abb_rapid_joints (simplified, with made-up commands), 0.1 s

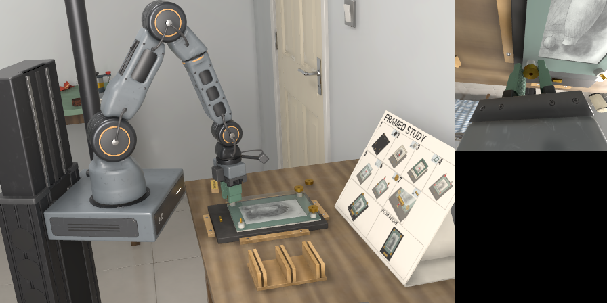R joints -30 25 137 0 18 172, 325 151 53, 0 0 -100, 62 -78 0, 26. Torso joints 539. Base. Camera 643 -1324 711, -20 92 -33, 98 19 -8
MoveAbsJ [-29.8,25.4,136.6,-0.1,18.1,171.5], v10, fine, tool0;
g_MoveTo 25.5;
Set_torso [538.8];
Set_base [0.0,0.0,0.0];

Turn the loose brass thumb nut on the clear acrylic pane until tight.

g_MoveTo 40.5;
Set_base [-0.1,0.0,0.0];
